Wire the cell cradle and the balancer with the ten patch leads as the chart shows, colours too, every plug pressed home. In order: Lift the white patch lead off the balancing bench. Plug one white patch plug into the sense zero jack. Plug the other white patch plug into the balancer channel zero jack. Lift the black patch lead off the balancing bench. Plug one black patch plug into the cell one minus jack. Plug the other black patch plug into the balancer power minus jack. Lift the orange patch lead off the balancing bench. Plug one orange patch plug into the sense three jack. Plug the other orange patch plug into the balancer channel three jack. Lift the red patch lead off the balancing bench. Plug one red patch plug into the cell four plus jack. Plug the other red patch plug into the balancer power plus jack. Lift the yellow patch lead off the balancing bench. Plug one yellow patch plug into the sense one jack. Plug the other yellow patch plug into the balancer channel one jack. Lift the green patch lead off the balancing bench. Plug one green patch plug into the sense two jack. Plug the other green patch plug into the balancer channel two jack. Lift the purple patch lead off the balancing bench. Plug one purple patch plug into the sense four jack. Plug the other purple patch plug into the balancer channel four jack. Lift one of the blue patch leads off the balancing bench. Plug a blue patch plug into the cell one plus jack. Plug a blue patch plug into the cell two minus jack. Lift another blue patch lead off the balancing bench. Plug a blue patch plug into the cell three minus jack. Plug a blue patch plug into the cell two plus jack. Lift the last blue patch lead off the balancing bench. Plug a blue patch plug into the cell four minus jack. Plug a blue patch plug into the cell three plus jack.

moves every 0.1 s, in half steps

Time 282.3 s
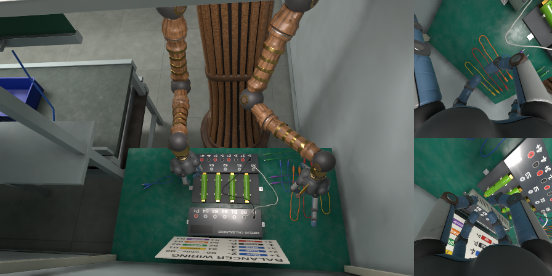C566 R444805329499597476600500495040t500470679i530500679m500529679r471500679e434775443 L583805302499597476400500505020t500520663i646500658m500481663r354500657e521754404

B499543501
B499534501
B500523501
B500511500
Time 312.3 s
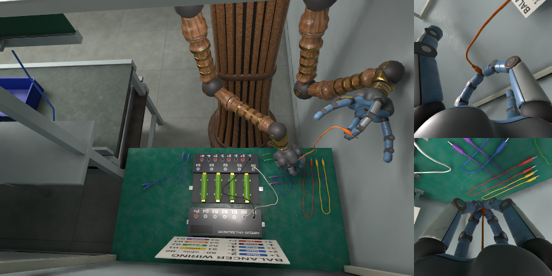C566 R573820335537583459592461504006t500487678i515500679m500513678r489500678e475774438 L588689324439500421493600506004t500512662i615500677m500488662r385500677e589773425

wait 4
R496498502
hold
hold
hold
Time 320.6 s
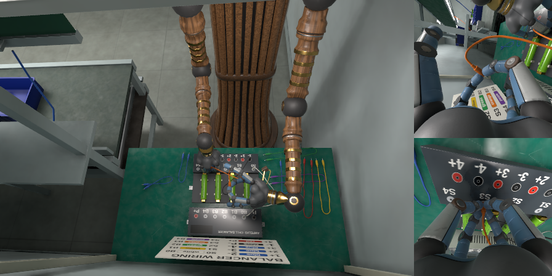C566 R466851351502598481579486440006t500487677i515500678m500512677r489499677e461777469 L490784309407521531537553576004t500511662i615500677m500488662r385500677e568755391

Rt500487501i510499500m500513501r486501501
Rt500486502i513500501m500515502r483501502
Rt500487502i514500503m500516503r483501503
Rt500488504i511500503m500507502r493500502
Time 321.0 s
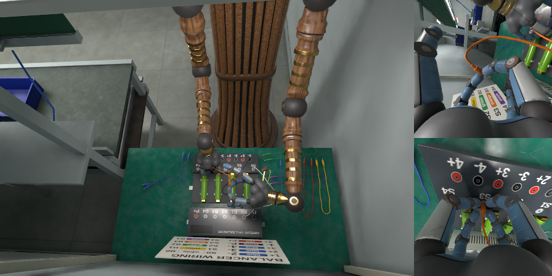C566 R466851350502598481579486440031t500477676i524500677m500527679r473500679e461777468 L490784309407521531537553576004t500511662i615500677m500488662r385500677e568755391

R498504504t500490504i509500503m500502501
Rt500494503i505500502m500499500r501500500
R498502504t500500501i496500499m500493497r507500497
R500498504t500505498i490500496m500488494r512500494
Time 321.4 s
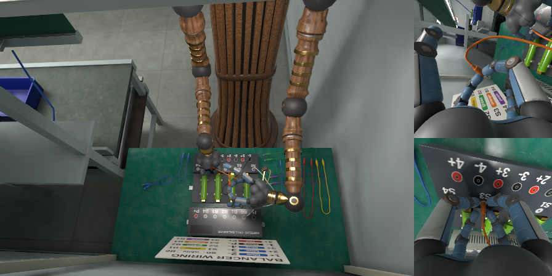C566 R466851351502598481579487440029t500476677i525500677m500524678r476500678e461777468 L490784309407521531537553576004t500511662i615500677m500488662r385500677e568755391

R500494504t500506497i488500495m500488494r512500494
R500486504t500495502i506500502m500507502r493500502
R500476502
R500466502t500492503i512500504m500512504r488500504
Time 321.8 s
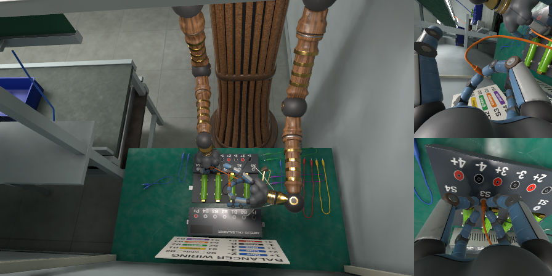C566 R466847351502598481579486440034t500473679i526500678m500526678r474500678e461777469 L490783309407521531537553576004t500511662i615500677m500488662r385500677e568755391

R500454508t500494501i508500502m500507502r493500502
R499446518t500497500i504500501
R496440540t500495500i505500500m500505500r495500500
R493434558t500504500i497500500m500497500r503500500
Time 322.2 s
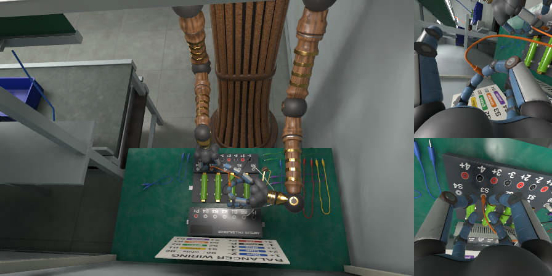C566 R465834357502598481579486440045t500467679i532500679m500532679r468500679e461777473 L490784309407521531537553576004t500511662i615500677m500488662r385500677e568755391

R494432554496492502500t500504499i495500498m500495498r505500498
R496436536490484504500t500511496i484500494m500484494r516500494
R500448504486476505500t500502500i497500500m500497500r503500500
R503460476484472505500t500505498i494500497m500494497r506500497
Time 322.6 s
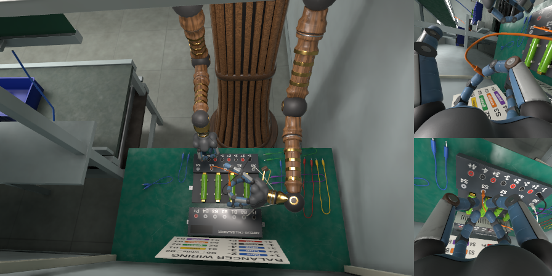C566 R464821361503596473587484453028t500475677i523500676m500523676r477500676e461776483 L490783309407521531537553576004t500511662i615500677m500488662r385500677e568755391

R502466464482472505500t500497502i505500503m500505503r495500503
R504464464480470505500t500503499i496500499m500496499r504500499 L500502502
R504462466478470505500t500509496i487500494m500487494r513500494 L490516504
R503462468478472505500t500501500i500499500m500500501r500499500 L480534505
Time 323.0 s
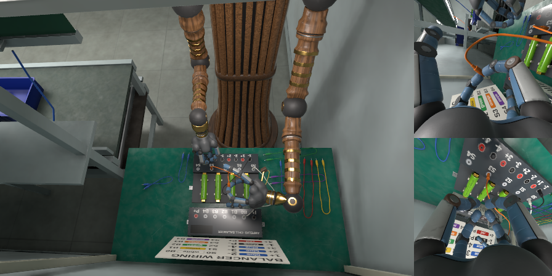C566 R465813352507591460596483476016t500481675i516500674m500516674r484500674e460776482 L489787309407521531537553576004t500511662i615500677m500488662r385500677e567755390

R503464468480472505500t500495503i507500504m500508504r492500504 L470552505
R502464464480472507500 L464562504500498498500
R502464464480472507500i506500503 L468558503
R502464466480470505500 L476542503
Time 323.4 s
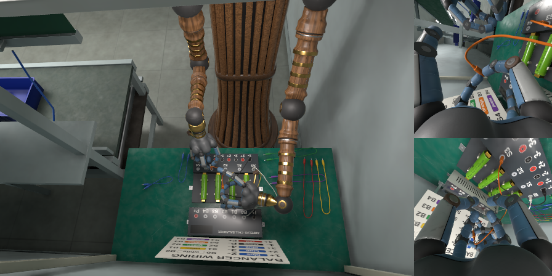C566 R465805343513585449599486501033t500474679i526500679m500526679r474500679e459776480 L481799309407521531537553576004t500511662i615500677m500488662r385500677e565751386

R502464466478470505500 L488522505
R503464468478472505500
R503462468480472505500
R504462466480472505500
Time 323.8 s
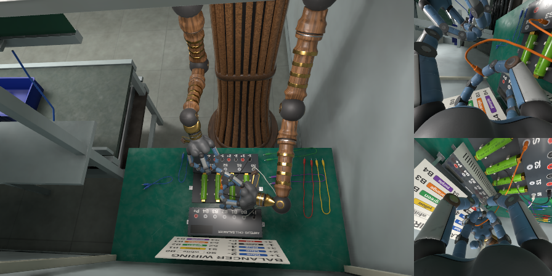C566 R466797335522577440596492525034t500474679i527500679m500527679r473500679e458776476 L480801310407522530537553576004t500511662i615500677m500488662r385500677e564751386

R502464464480472505500
R504464464480472505500
R516464463482474503500
R532466465484478503500
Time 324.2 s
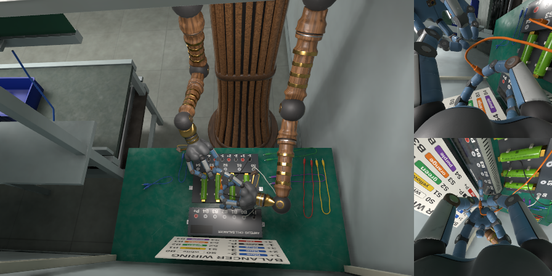C566 R469789326533569436589500546034t500474679i527500679m500527679r473500679e458777469 L480801309407522530537553577004t500511662i615500677m500488662r385500677e564751386

R541474474490488502500
R545482484496496500500
R530492495
R510496502
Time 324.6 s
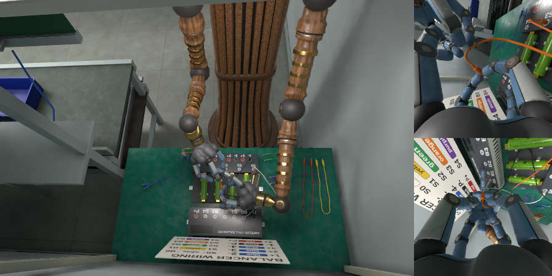C566 R476786322535568435587502549034t500474679i527500679m500527679r473500679e459777465 L480801310407522530537553577004t500511662i615500677m500488662r385500677e564751386

hold
R500498502
hold
hold
hold
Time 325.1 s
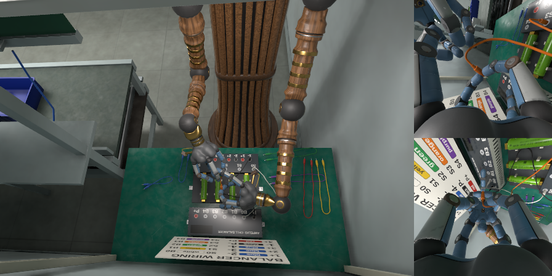C566 R476786322535568435587502549034t500474679i527500679m500527679r473500679e459777465 L480801310407522530537553577004t500511662i615500677m500488662r385500677e564751386

R508512490500500502500
R515524477502502504500
R519530471502504504500
R519530473502504504500
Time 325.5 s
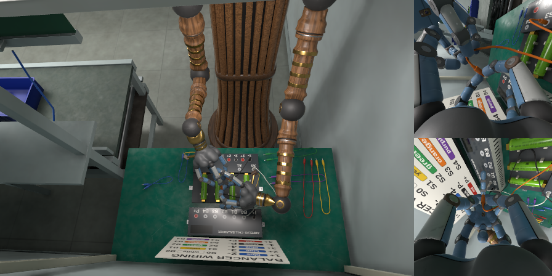C566 R478791318533569436588503548034t500474679i527500679m500527679r473500679e459777461 L480801310407522530537553577004t500511662i615500677m500488662r385500677e564751386

R515524479500502504500
R511516485
R508514490
R506512490
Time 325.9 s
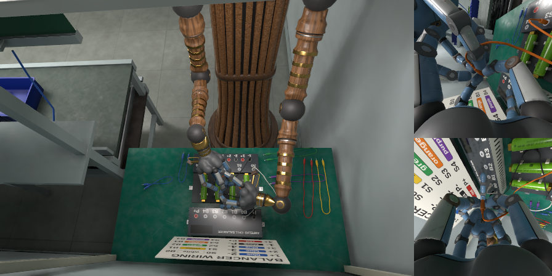C566 R481796313531570436588504547034t500474679i527500679m500527679r473500679e460777459 L480801310407522530537553577004t500511662i615500677m500488662r385500677e564751386

R504508494
hold
hold
Rt500504500i497500500m500497500r503500500
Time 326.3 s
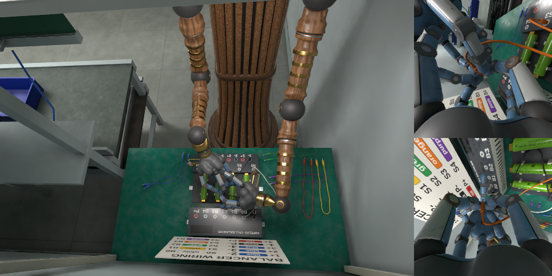C566 R481797312531570436588504547034t500474679i527500679m500527679r473500679e460777458 L480801309407522530537553577004t500511662i615500677m500488662r385500677e564751386

Rt500506500i495500500m500495500r505500500
Rt500506500i494500500m500494500r506500500
R502498502t500506500i494500500m500494500r506500500
Rt500506500i494500500m500494500r506500500
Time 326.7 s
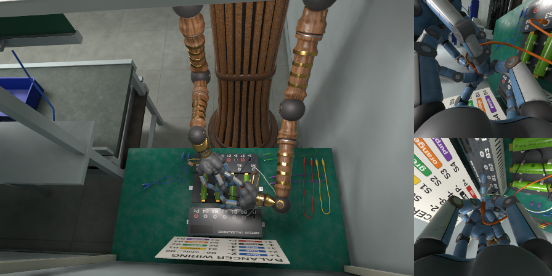C566 R481797312531570436588504547022t500480679i521500679m500522680r479500679e460777458 L480801310407522530537553577004t500511662i615500677m500488662r385500677e564751386

Rt500506499i494500499m500493499r506500499
Rt500507499i493500499m500493499r507500499
Rt500507499i493500499m500492499r507499499
Rt500507499i492500499m501491498r508499499
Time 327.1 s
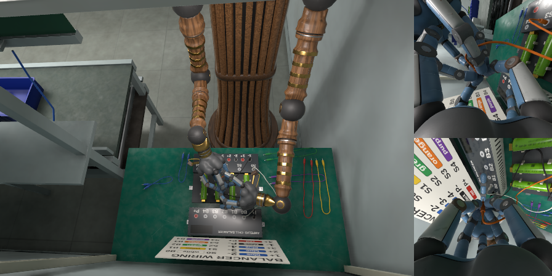C566 R481797312531570435588504547015t500484681i518500681m499519681r482501681e460777458 L481801309407522530537553577004t500511662i615500677m500488662r385500677e564751386

Rt500508498i491500498m501490498r509499498
Rt500509498i490500498m501489497r510499498
Rt500504498i489500497m501489497r506499497
Rt500509495i487500493m502487493r513498493
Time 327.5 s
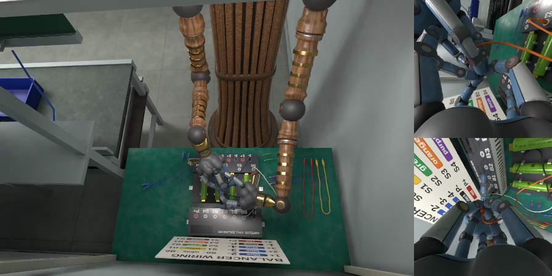C566 R481797312531570435588504547010t500486682i516499683m498516683r484502682e460777458 L481801309407522530537553577004t500511662i615500677m500488662r385500677e564751386

Rt500513492i481501488m502481488r519498488
Rt500517489i477502484m503476484r524498485
Rt500517490i480504487
Rt500516491
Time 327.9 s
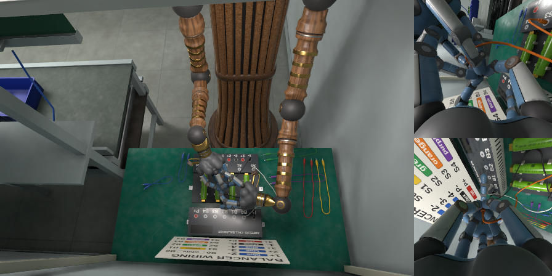C566 R481797312531570435588504547008t500487680i512497680m498515681r486503681e460777458 L481801309407522530537553577004t500511662i615500677m500488662r385500677e564751386

Ri482506489r522496487
hold
Rt500518489i479507487m503474484r525495484 Lt500491493m501513490
Rt500520488i476507485m503471481r528495482 Lt500497498m500505497
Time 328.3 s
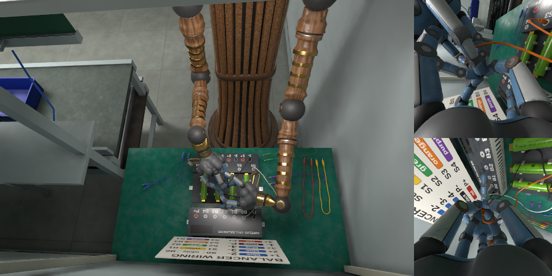C566 R481797312531570435588504547007t500488680i512497680m498515681r486503681e460777458 L481801309407522530537553577004t500511662i615500677m500488662r385500677e564751386

Rt500521487i475507484m503471480r529495481 Lt500501500m500499500
Ri475508484r529494481 Lt500501500
Rm503470480 Lt500502500m500498500
Lt500503500m501497500
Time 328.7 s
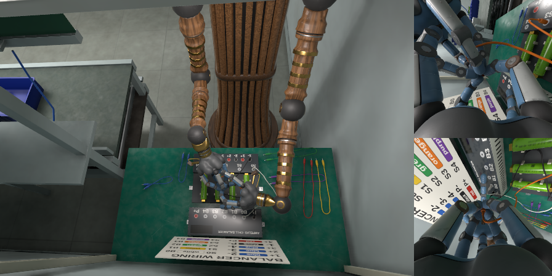C566 R481797312531570435588504547006t500488680i512497680m498514681r486502680e460777458 L481801309407522530537553577006t500513662i615500677m499487661r385500677e564751386

Rt499520488i475508484 Lt500507500i507500497m501493501r493500497
Rt499520488i475509484r528494481 Lt500508501i518500490m501491502r482500490
Lt500509502i520500489m502491503r480500488
Lt500506502i520500487m502492503r482500488
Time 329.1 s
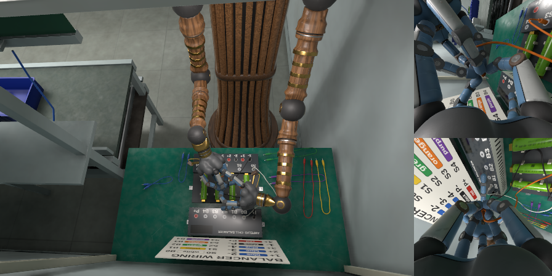C566 R481797312531570435588504547006t500489680i512498680m498514681r487501680e460777458 L481801309407522530537553577020t500521662i627500671m499482660r370500669e564751386

L500496504t500500501i514500491m502493504r487500491
L512492499i515500490r491500493
L524490497t500497500i516500488m500494504r494500495
L530486495i516500487m499500502
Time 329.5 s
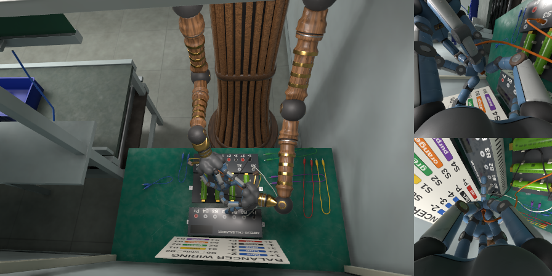C566 R481796312531570435588505547006t500489680i512498680m498514681r487501680e460777458 L483801309407522530537553576026t500521663i634501667m501475664r357500660e565751385

L534480492i516499486m499504499
L542468490500500500500i512499488
Rt499514492i482509489m503477486r520494488 L548462490i507500494r499500499
Rt499514492 L536474492504494498500i502500498
